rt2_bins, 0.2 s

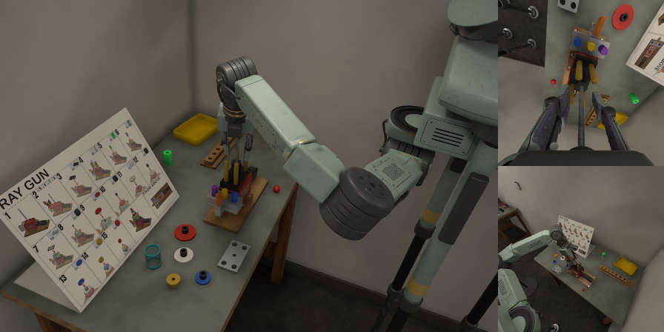R 622 121 982, 10 -26 -96, 94 35 0, 38. Base. Camera 244 870 1571, 33 -72 -61, -89 -45 6

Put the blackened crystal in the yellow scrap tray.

0 128 128 107 128 128 128 186 128 128 128
